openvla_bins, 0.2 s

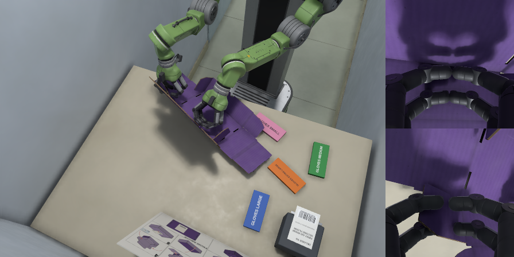R -80 -139 1188, 9 66 74, 87 31 -38, 5, tips 19 -14 125, 18 7 121, -18 12 123, -18 -14 125. L 38 -13 1137, -41 80 43, 78 56 -30, 0, tips 18 10 129, 18 -6 129, -18 -7 129, -18 7 129. Base. Camera 1080, -7 -46 -88

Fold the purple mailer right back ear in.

110 111 136 144 128 135 35 128 125 130 128 134 132 128 133 131 128 123 132 128 128 128 128 128 128 0 128 127 127 128 131 126 128 129 127 128 128 126 128 128 128
